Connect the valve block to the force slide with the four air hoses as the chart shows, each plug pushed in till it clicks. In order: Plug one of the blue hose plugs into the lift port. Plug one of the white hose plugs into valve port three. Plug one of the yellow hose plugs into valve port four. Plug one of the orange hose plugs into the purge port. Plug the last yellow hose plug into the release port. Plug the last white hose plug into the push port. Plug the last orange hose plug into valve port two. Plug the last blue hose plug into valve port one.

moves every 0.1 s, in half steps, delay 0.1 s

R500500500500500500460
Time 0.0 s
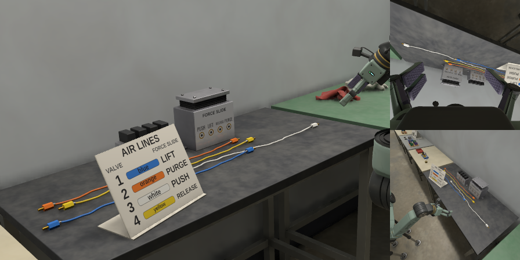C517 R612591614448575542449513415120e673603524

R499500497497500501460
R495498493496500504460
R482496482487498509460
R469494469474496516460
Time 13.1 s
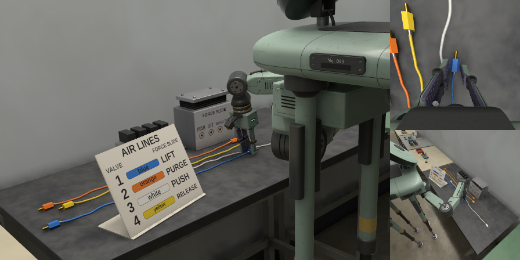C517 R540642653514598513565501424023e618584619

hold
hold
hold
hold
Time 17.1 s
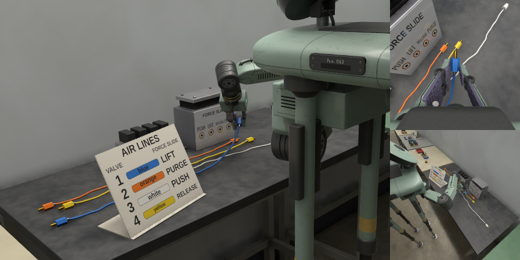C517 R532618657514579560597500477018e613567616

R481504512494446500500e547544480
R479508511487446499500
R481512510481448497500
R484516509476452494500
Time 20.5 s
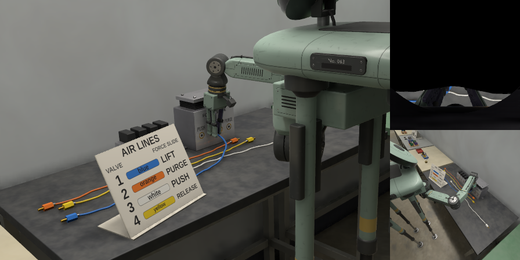C517 R512630676492599510575500567018e598584631

R496500504
R501500499
R503500497
hold
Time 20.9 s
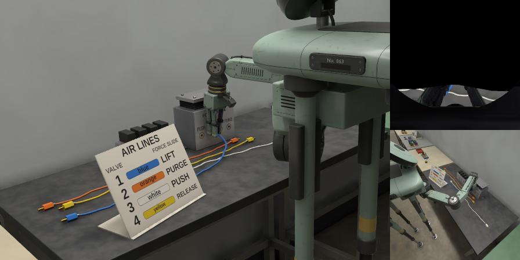C517 R512630676491599510575500567018e598584631

hold
R501500499499500499518
hold
hold
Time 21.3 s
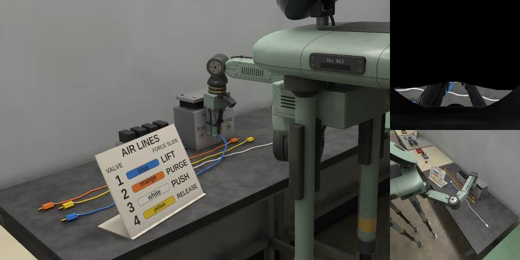C517 R512630675492599510575500567021e598584631

hold
hold
hold
R501498499
R501494499501500501500
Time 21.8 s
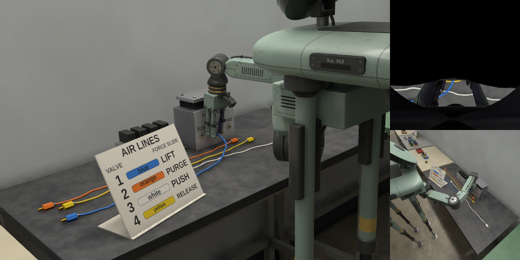C517 R512630675492599510575500566036e598584631

R504486493504498504500
R505476486508496509500e527490484
R501468469514490515500
R496466453518482519500
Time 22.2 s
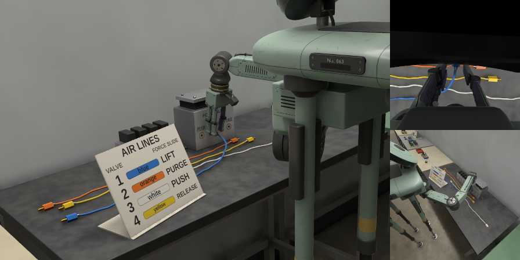C517 R513625672485598516572500569036e604582628

R488470436520472523500
R480478426521464527500
R474484418520460529500e556550470
R468484413517456532500e549560472
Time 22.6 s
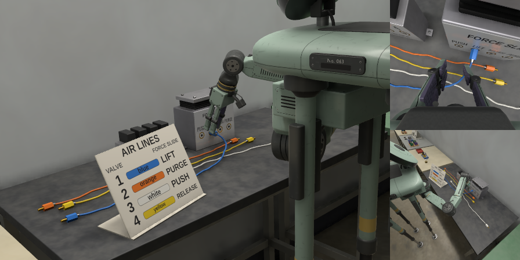C517 R509620656462589524553500585036e617590621

R461486417513454528500e530564484
R452492419507450522500e504560501
R441496425502448515500e480550520
R432498432499446507500e453530538
